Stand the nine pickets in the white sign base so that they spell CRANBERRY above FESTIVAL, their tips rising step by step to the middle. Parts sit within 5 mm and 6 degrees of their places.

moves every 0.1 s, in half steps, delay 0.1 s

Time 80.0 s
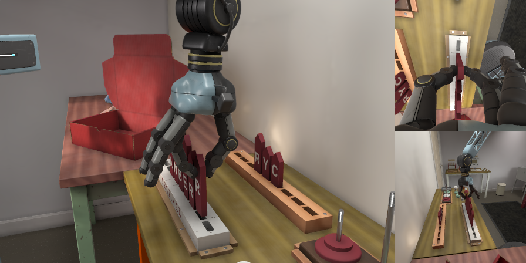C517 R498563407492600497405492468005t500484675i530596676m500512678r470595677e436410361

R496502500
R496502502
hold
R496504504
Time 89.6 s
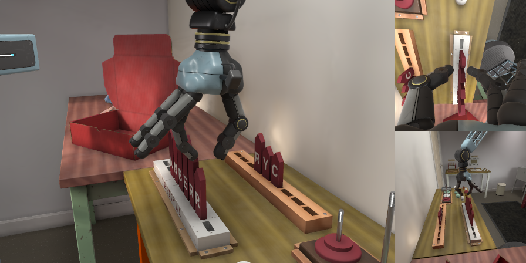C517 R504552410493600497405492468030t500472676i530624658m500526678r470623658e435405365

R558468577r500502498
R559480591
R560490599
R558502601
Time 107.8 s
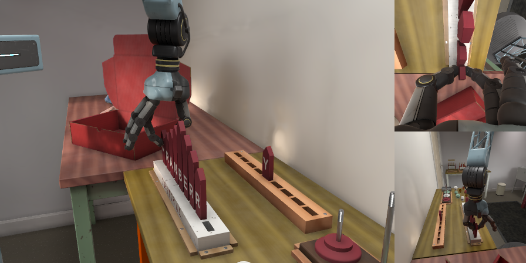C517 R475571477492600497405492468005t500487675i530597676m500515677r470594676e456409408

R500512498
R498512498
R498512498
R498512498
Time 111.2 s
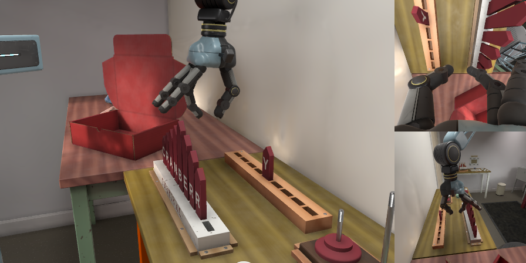C517 R510551470492600497406491468030t500472676i530622660m500526678r470625657e454410396

R600524450
R596534450
R586544451e545584512
R574550454e544586514
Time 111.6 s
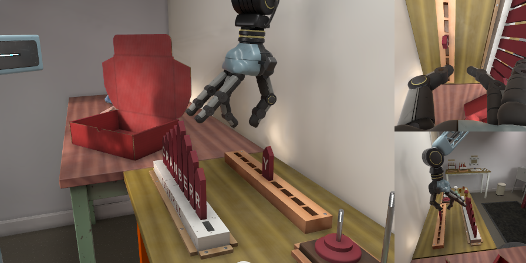C517 R529557460491600498406491468030t500472676i530622660m500526678r470625657e460423393

R554558460
R539562470
R521562484
R505558493
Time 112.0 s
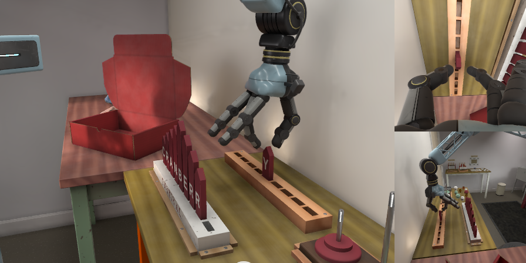C517 R539568454491600498406491468030t500472676i530622660m500526678r470625657e465435392

R498546498
R496532498
R498516498
hold
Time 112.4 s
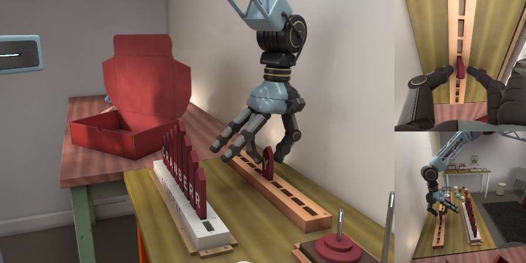C517 R539575454492600497405492468030t500472676i530622660m500526678r470625657e467439393

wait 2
Rt500501500i500503497m500497500
Rt500505500m500494500
hold
Ri500503497m500494499
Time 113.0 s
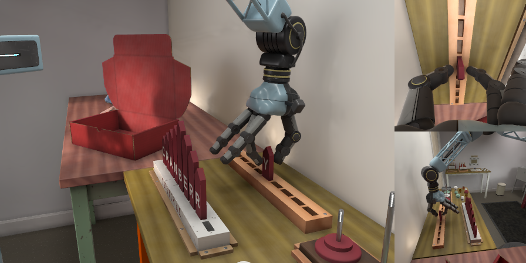C517 R539576454492600497405492468025t500474676i530621660m500522678r470625657e467439393

Rt500505500m500494499
Rt500505500m500494500
hold
Rt500505500m500496500
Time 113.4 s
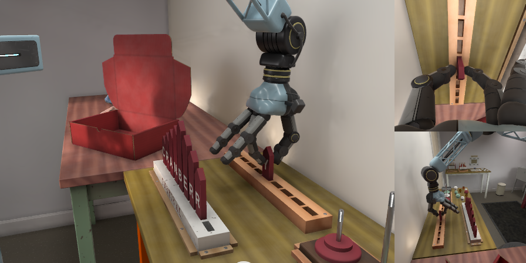C517 R539576454492600497405492468013t500480676i530621661m500516678r470625657e467439393

Rt500504500m500495500
Rt500499500m500499500
Rt500509496i500502498m500483493r500497503
Rt500520491i500499501m500469483r500493506
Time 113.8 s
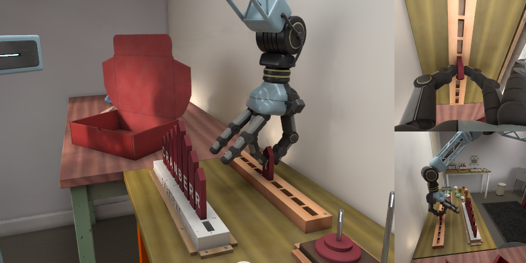C517 R538575454492600497405492468010t500481676i530621661m500514679r470625657e467439393

R498500498t500528486i500495504m500459474
R498488498t500527486i500493506m500461475r500492506
R498474498t500527486i500492506m500460475r500492506
R498456498i500493505r500492506
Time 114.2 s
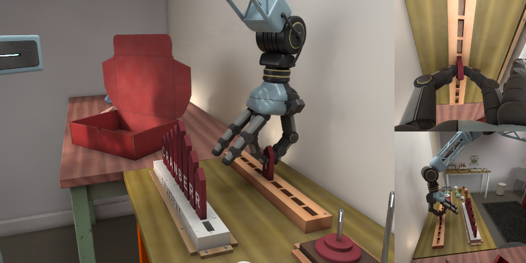C517 R538574454492600497405492468005t500483675i530615665m500512677r470617663e466437393

R498444496i500495503r500492505
R494436480r500492505
R488434459i500501499r500492505
R480436436r500492505
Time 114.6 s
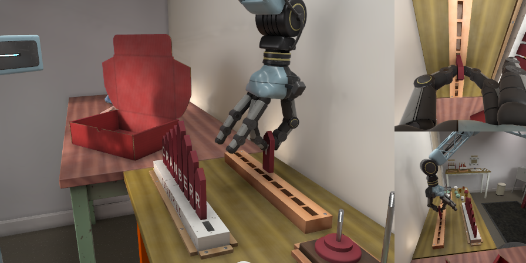C517 R538563452493600497405492468005t500484675i530604673m500512677r470607670e462428389

R476440420r500492505
R469450409e472474457
R462460401
R455476396
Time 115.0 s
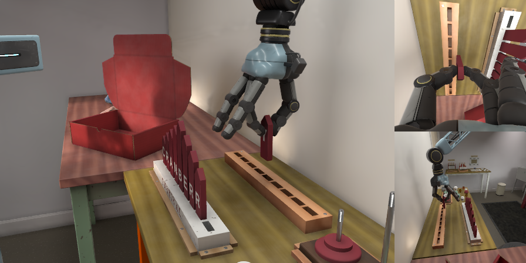C517 R533551436493600497405492468005t500484675i530603673m500512677r470599675e452419377

R449488397
R442506401
R438520406
R433536416
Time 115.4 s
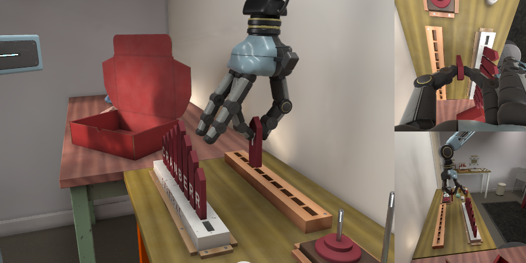C517 R523550415493600498405493468005t500484675i530603673m500512677r470598676e442413365

R434546426
R438552442
R445554457
R456552478
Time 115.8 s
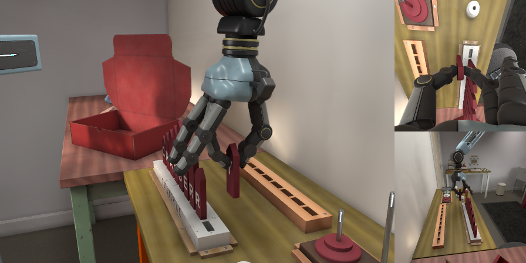C517 R510559400493600498405492468005t500484675i530603673m500512677r470598676e437413358

R468544497
R481526510
hold
R496500498
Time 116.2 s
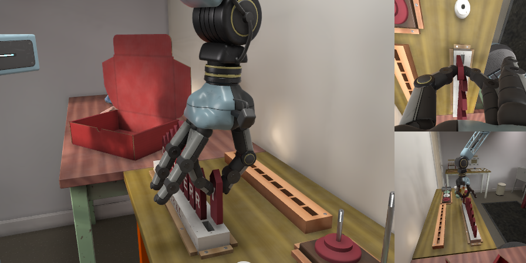C517 R505567399493600497405492468005t500484675i530603673m500512677r470598676e438414359

hold
hold
hold
hold
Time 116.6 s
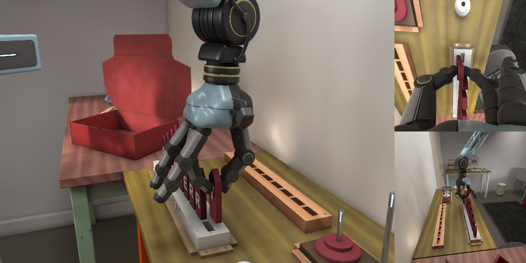C517 R505567399492600497405492468005t500484675i530603673m500512677r470598676e438415358

R497502494
R496502496
R496500498
hold
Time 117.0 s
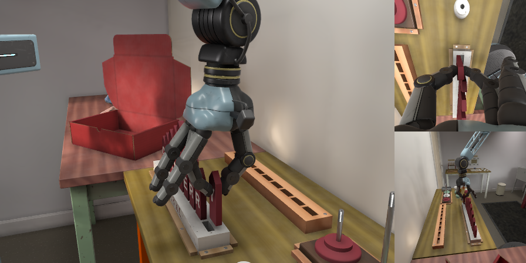C517 R505567397492600498405492468005t500484675i530603673m500512677r470598676e438415358

hold
hold
R492502497
R483506488e498518480
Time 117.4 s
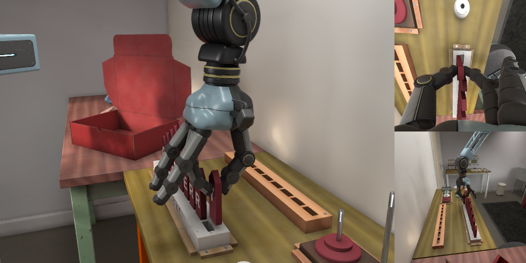C517 R505567398492600497405492468005t500484675i530603673m500512677r470598676e438414358

R479510488e500518484
R480512496
R488508499
hold
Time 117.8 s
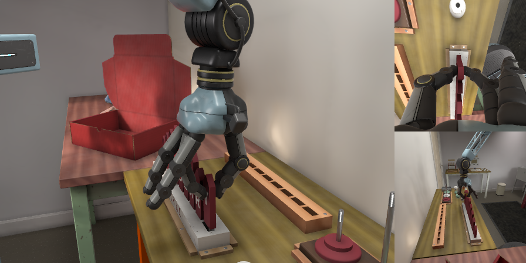C517 R502569397492600497405492468005t500484675i530603673m500512677r470598676e437415357

hold
hold
hold
hold
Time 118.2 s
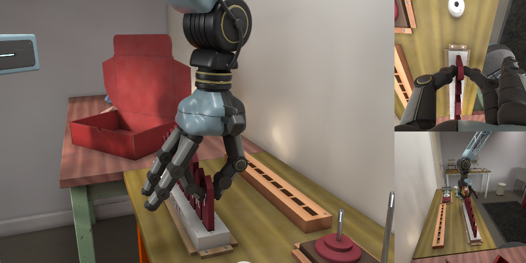C517 R501569397492600497405492468005t500484675i530603673m500512677r470598676e437414357

hold
R496500502
hold
hold
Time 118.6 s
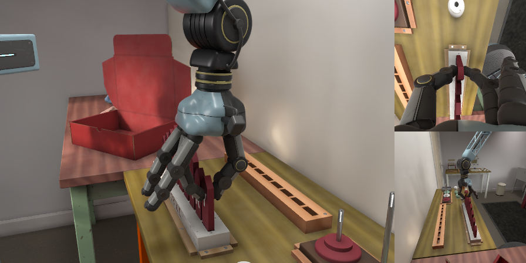C517 R501569397492600497405492468005t500484675i530603673m500512677r470598676e437414357

hold
hold
R496500500
R494500503
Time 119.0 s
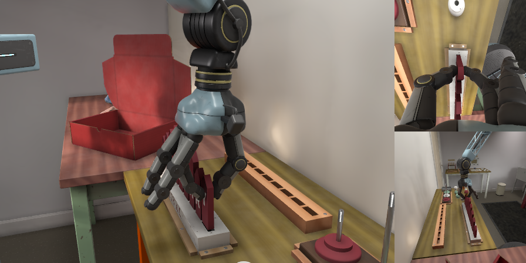C517 R501569397492600497405492468005t500484675i530603673m500512677r470598676e437414357

hold
hold
hold
hold
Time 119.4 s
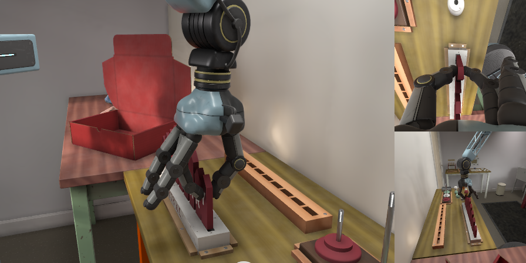C517 R501569398492600497405492468005t500484675i530603673m500512677r470598676e437414357

hold
R498500502
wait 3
R496502502
R496504502
R496508500
R498510500
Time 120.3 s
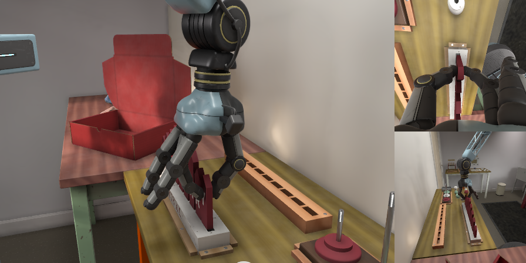C517 R501569398492600497405492468005t500484675i530603673m500512677r470598676e438414358

R496500500
hold
hold
hold
hold
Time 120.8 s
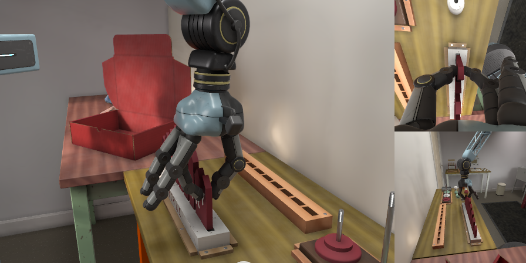C517 R501569398492600497405492468005t500484675i530603673m500512677r470598676e438414358

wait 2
R498500500
R500498498
R500496496
R500498496
R500502498
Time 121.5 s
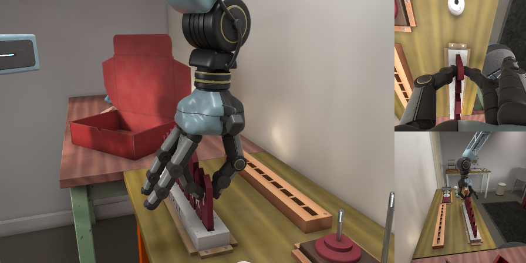C517 R501569397492600497405492468005t500484675i530603673m500512677r470598676e437414357

R500506500
R498508500
R498510500
R498512500
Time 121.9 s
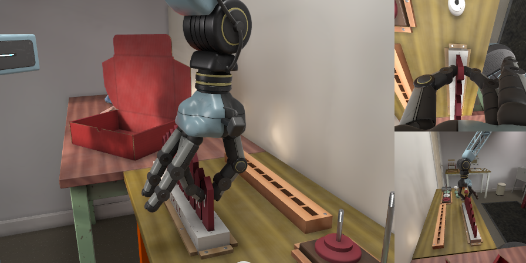C517 R501570397492600497405492468005t500484675i530603673m500512677r470598676e438415357

R498512500
R498510500
R498510500
R498512500
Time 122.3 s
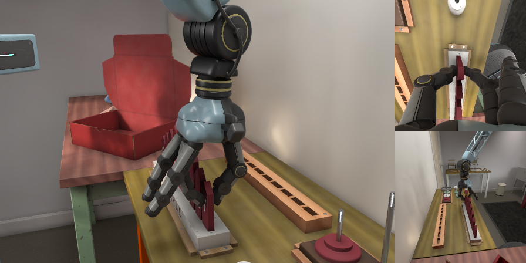C517 R501572397492600497405492468005t500484675i530603673m500512677r470598676e439417357

R498512500
R498512500
R498512500
R498512500
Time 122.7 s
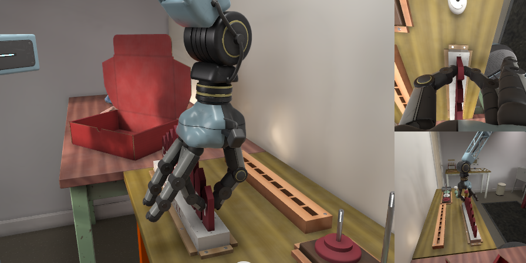C517 R502575397492600497405492468005t500484675i530603673m500512677r470598676e440418358

R498512500
R496500500
hold
hold
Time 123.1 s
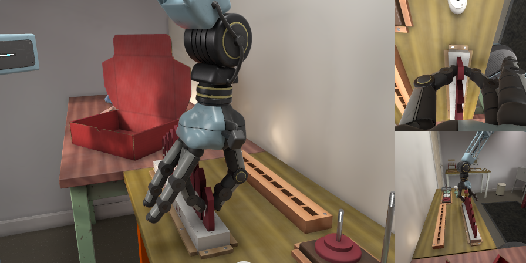C517 R502575397492600497405492468005t500484675i530603673m500512677r470598676e440418358

hold
hold
hold
Rt500513494i500503499m500478489
R498498500t500501500i500501500m500499500
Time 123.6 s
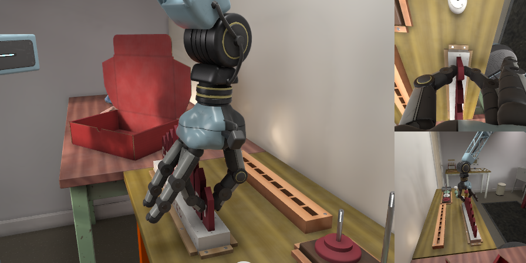C517 R502575397492600497405492468005t500484675i530603673m500512677r470598676e440418358

Rt500499500m500501500
hold
Rt500499499m500500499
Ri500502499m500500499r500502499
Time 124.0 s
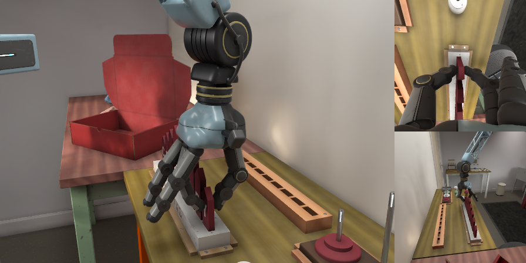C517 R502575397492600497405492468010t500481675i530602674m500515678r470598676e440418358

Rt500495500i500505497m500505500r500505497
Rt500489501i500513491m500511500r500514491
R498490500t500486501i500509494m500514500r500519488
R496476500t500486501i500513490m500513500r500519487
R496454498t500487500i500509493m500512500r500513490
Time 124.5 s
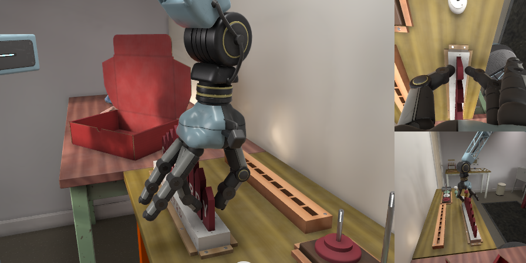C517 R502573397492600497405492468031t500471676i530611668m500525678r470613666e439416358

R498436498i500506495r500508493
R498412500t500496500i500505496
R496396500i500505496
R496386500
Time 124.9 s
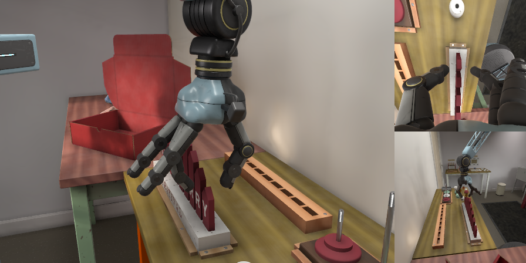C517 R502559397493600497405492468050t500462676i530615665m500535678r470624658e431406358

R498390500i500505496
R498404500i500505496
R498422500i500505496
R498444500i500504496e484498483
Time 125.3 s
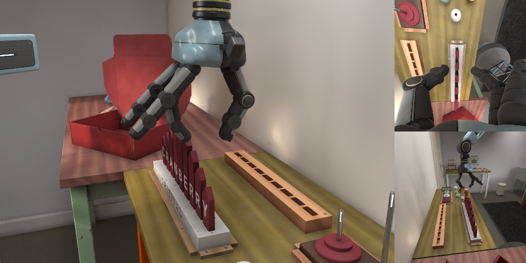C517 R501538397493600497405492468050t500462676i530621661m500535678r470624657e422395360

R498464500i500503497e494514477
R498484498
hold
hold
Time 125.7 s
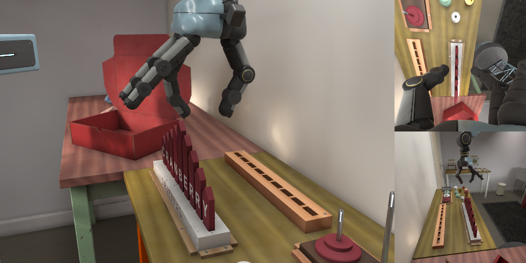C517 R501531397493600497405492468050t500462676i530624657m500535678r470624657e419394358

hold
hold
hold
hold
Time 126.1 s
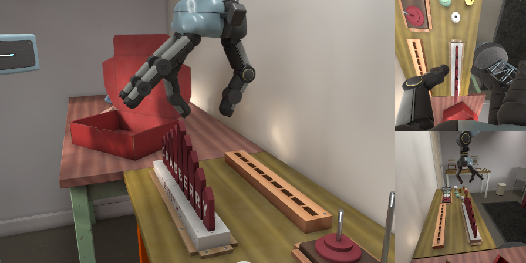C517 R501531397492600497405492468050t500462676i530624657m500535678r470624657e419394358

hold
hold
hold
hold
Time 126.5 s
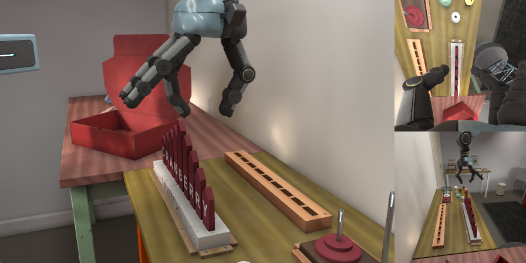C517 R501531397492600497405492468050t500462676i530624657m500535678r470624657e419394358

hold
hold
hold
hold
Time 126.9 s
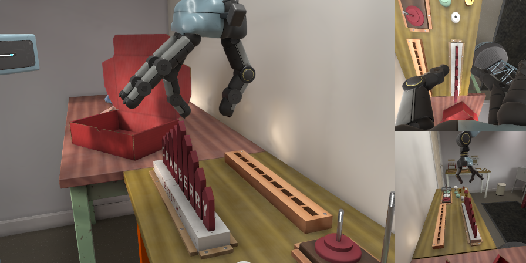C517 R501531397492600497405492468050t500462676i530624657m500535678r470624657e419394358

done
